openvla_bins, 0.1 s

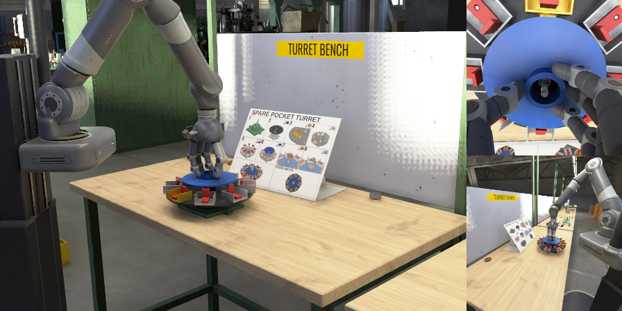R -78 51 1812, 2 97 24, -66 -16 73, 48, tips 0 -35 175, 30 18 178, 0 36 178, -30 19 178. Base. Camera 1450, -3 -97 -23

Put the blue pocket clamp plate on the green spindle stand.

128 129 129 128 128 128 56 128 128 128 128 128 128 128 128 128 128 128 128 128 128 128
